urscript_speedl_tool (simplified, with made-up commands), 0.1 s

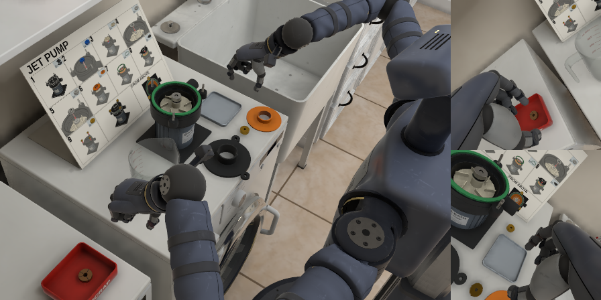R 145 890 1032, -1 100 0, -87 -1 49, 40, tips 15 9 124, 15 84 125, 6 44 74, -10 40 66, -21 39 59. L -82 842 551, 0 100 0, 87 0 -49, 25, tips 14 -19 125, 15 -74 125, 7 -43 74, -10 -40 66, -22 -39 60. Base. Camera 1059, 8 75 66, 99 -11 0

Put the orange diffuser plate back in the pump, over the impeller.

right: speedl(in_tool([-0.137, -0.114, 0.148, 0.00, 0.00, 0.00]), a=5)
right: rq_move(149)
right: set_thumb([0.000, 0.000, 0.000])
right: set_index([0.000, 0.000, 0.000])
right: set_middle([0.000, 0.000, 0.000])
right: set_ring([0.000, 0.000, 0.000])
right: set_little([0.000, 0.000, 0.000])
left: speedl(in_tool([0.000, 0.000, 0.000, 0.00, 0.00, 0.00]), a=5)
left: rq_move(186)
left: set_thumb([0.000, 0.000, 0.000])
left: set_index([0.000, 0.000, 0.000])
left: set_middle([0.000, 0.000, 0.000])
left: set_ring([0.000, 0.000, 0.000])
left: set_little([0.000, 0.000, 0.000])
set_base([0.000, 0.000, 0.00])
